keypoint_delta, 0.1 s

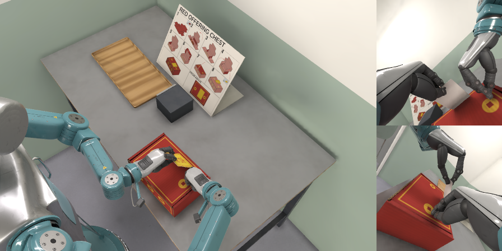R 2 1076 495, -17 94 29, -49 -34 80, 0, tips 14 47 122, 24 48 125, 4 49 124. L -62 999 546, 54 71 46, -54 71 -46, 0, tips 15 -40 124, 22 -51 125, 4 -51 125. Base. Camera 1173, -1 83 56, 100 1 0

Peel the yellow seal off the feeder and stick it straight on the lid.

R500501500502502496498499503t503514494i496490495m500494497 L489509491502498502502497502t501490497i499506498m501505497
